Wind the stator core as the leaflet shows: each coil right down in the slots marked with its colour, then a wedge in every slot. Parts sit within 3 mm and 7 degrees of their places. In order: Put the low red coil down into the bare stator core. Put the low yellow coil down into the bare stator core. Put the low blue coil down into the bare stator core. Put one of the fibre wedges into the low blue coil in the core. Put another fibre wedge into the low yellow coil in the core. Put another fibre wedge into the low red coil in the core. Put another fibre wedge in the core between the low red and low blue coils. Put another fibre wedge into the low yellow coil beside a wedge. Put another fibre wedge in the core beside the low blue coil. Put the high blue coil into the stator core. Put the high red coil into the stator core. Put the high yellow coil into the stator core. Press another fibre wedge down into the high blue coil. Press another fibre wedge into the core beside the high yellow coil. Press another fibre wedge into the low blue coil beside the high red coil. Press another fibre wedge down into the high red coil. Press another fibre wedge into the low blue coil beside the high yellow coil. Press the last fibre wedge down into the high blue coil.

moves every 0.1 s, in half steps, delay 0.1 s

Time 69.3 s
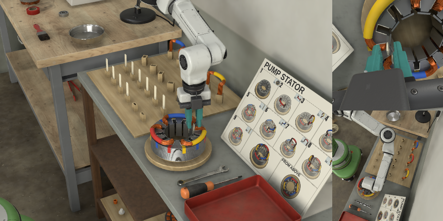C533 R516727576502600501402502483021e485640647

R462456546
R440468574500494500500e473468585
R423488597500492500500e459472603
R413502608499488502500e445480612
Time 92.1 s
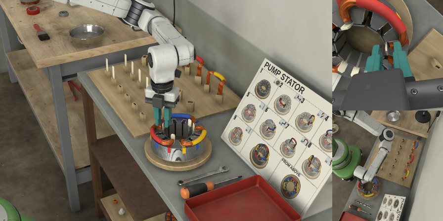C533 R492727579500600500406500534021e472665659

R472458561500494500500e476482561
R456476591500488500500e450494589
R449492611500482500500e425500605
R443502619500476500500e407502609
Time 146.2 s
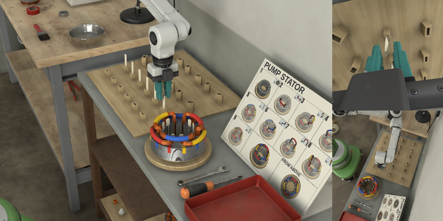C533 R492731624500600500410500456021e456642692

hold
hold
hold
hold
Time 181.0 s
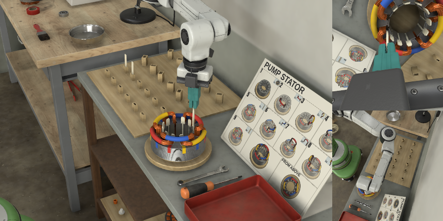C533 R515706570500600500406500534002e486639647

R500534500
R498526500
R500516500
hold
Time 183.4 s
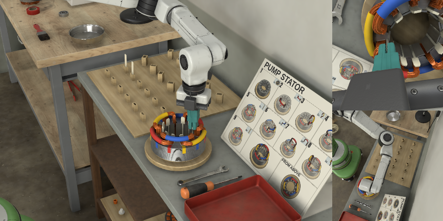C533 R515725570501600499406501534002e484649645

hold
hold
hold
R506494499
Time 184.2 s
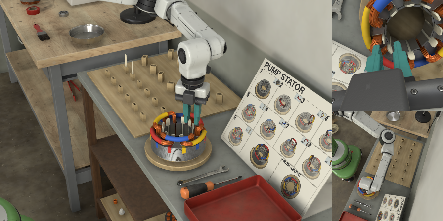C533 R514720574501600500406501533021e483647648

R449494611500488500500e453494612
R445502619500482502500e440500616
R444506623500478502500e431502612
R444506623500474502500e420498610
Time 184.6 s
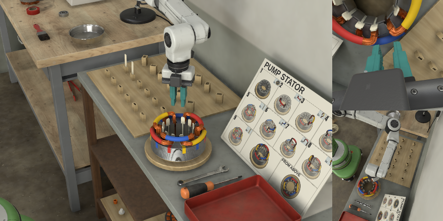C533 R503719597501600500403501523021e474645670

R444508623500472502500e410498604
R446506622500470502500e403494598
R444506623500470502500e394494590
R444506623500470502500e387490583
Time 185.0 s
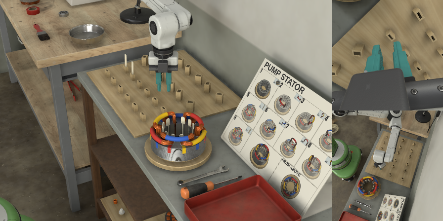C533 R491720623500600499400500503021e456645692

R445506621500472500500e382486572
R445508621500472502500e377486563
R445506621500472502500e377484551
R444506623502472501500e373480544
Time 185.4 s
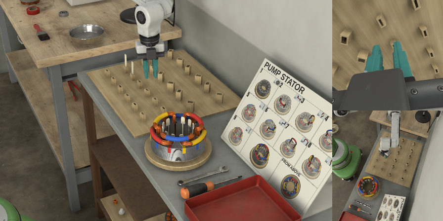C533 R480722649500600499402500482021e431642708

R444506623502472500500e376480530
R447506618500474500500e382480521
R448506616500478500500e390478513
R454506600500484502500
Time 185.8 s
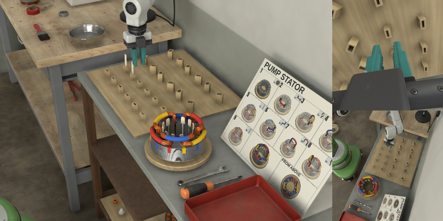C533 R468723674500600500407500463021e404638715

R466504572500490500500e436496499
R481500542500494500500e458510496
R492500518
hold
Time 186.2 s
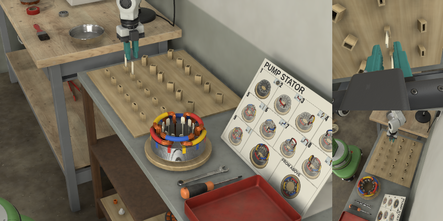C533 R462724687500600499410500457021e389637715

hold
hold
R500512498
R500524498
R501532498
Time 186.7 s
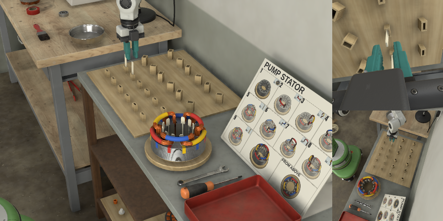C533 R462725688500600500410500457021e389638715

R502530500502500500500
R500518500
hold
hold
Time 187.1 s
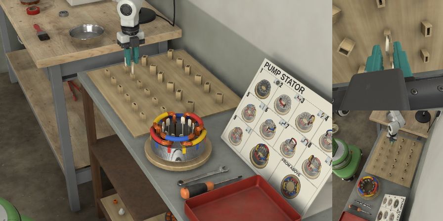C533 R462731687500600500410500457021e390642714

R500500500500500500479
hold
hold
hold
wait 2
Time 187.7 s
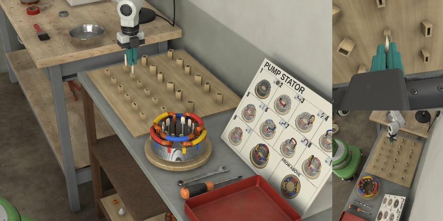C533 R462731687500600500410500457003e390642714

R500494500
R500474500
R500450500
R499422496e486472503
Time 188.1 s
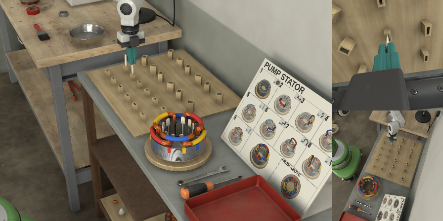C533 R462729687500600500410500457002e390641714

R503404489500498500500e486482501
R516410457500490500500e515500501
R532428420500480502500e559502504
R543454389499468502500e597508501
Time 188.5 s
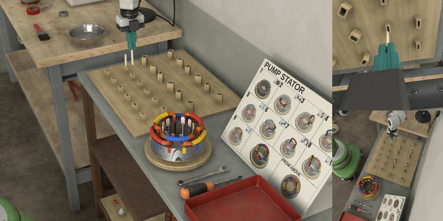C533 R463711684501600500411501454002e388637715

R549472373498458500500e618518494
R551488366500448500500
R553494363500444500500
R553498363500442500500
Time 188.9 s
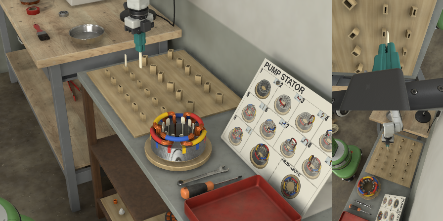C533 R473704659500600500428500431002e412641713

R551500364500442500500e641538437
R552502366500442500500e634532426
R552500366500442498500e627530413
R552500366500442498500e618530401
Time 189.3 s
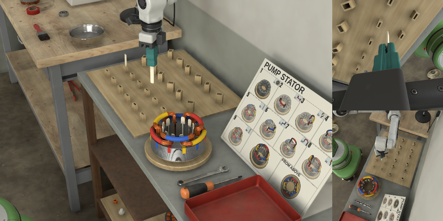C533 R484704630499600500462500407002e442649701

R553500365500444498500e608526393
R552500368500448498500e595518390
R548500375498456499500e580512390
R538500402498470499500e557506412
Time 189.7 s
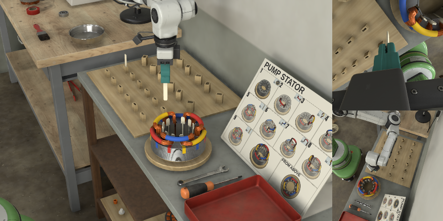C533 R496704602500600500502501400002e466654678

R525500434500480500500
R513500468
R505500488
R502500500498500499500
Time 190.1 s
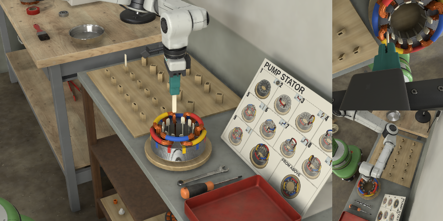C533 R501704587499600501518501402002e475655664

hold
hold
R500514500502500500500
R500528502
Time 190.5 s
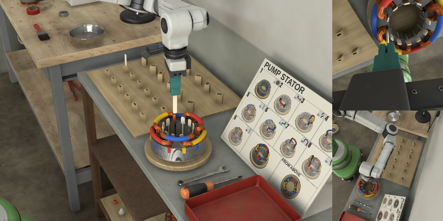C533 R502704587500600499518499402002e474655664

R500536500502500501500
R500534500
R498526499
R500516502
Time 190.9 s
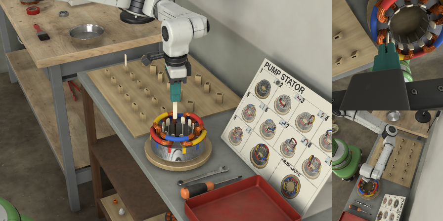C533 R502711587499600501518501402002e473658663

hold
hold
hold
R498502499
R499506496
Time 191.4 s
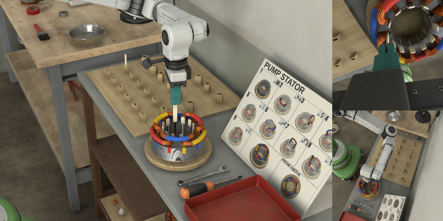C533 R502713587499600501518501402002e473659663

R499506496
R499506496
R500508498
R500516498
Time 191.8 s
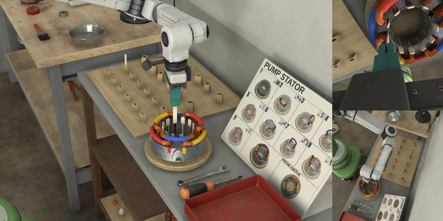C533 R502715586499600501518501402002e473660663

R500532500e496508501
R499546502
R499542502
R500530500
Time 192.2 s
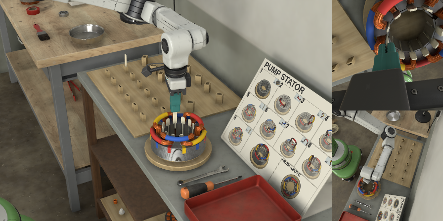C533 R502721586499600501518501402002e472662663

R500514500
R500504500
hold
hold
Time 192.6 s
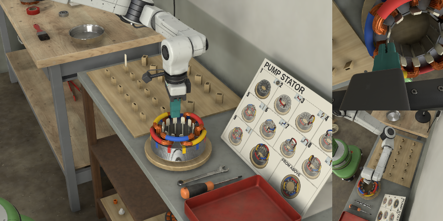C533 R502725586499600501518501402002e471664662

R500500500500500500519
hold
hold
hold
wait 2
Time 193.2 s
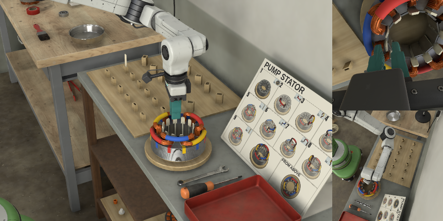C533 R502725586499600500518500402019e471664662

R499502506502500500500
hold
R498492509
R496474516
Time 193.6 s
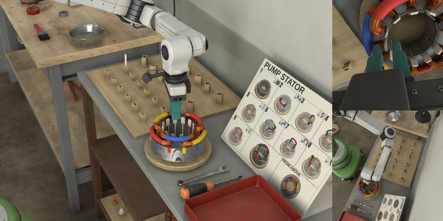C533 R502725586500600500518500402020e471664662

R487466538502504500500
R471470573500508500500e466482570
R456484607500516500500e440482599
R450496625500526500500e418482611
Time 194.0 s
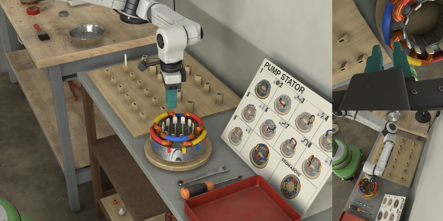C533 R497719597500600501514501401021e468662670

R446504633500538502500e404480612
R445506635500546502500e394472606
R447508635500550500500e387460600
R447508635500552500500e382450589
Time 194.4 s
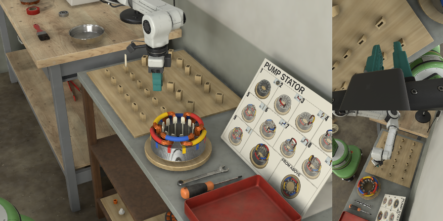C533 R486720625500600501485501401021e448657693

R447508635500552502500
R446506633500552502500
R446506633500552502500
R444506633500554500500e375446537
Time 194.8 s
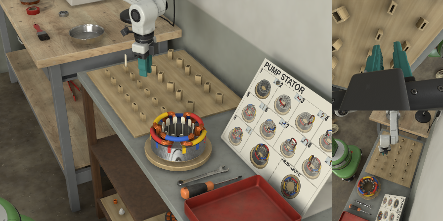C533 R475721653500600500450500413021e422647710

R447506635500554500500e381442527
R447506635500552500500e377472512
R448506632500548502500e383494500
R448508630500542502500e390512490
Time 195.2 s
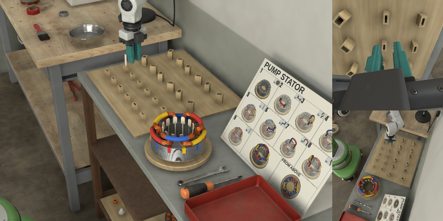C533 R463723681500600500422500438021e396638715

R455506612500534500500e417508488
R467504582500522500500
R479502550502512500500
R491502521
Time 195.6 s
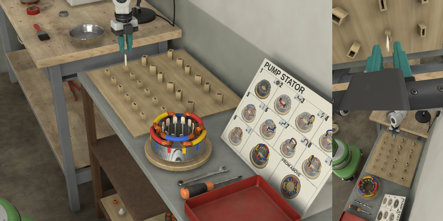C533 R455724702500600499410500456021e378639713

hold
hold
hold
hold
R502512500
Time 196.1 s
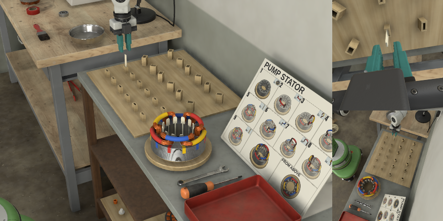C533 R454724703500600500410500457021e377638713

R500524498
R500530498
R500528500
R500518500
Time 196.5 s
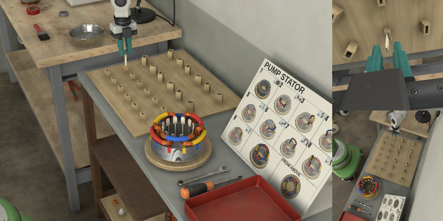C533 R454729703500600500410500457021e377641713

hold
R500500500
hold
hold
R500498500500500500479
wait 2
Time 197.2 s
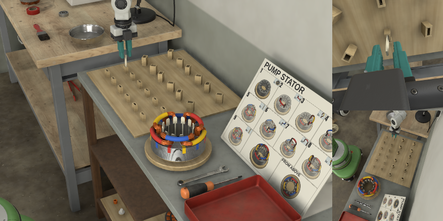C533 R454731703500600500410500457021e378643712

hold
hold
hold
R498488500
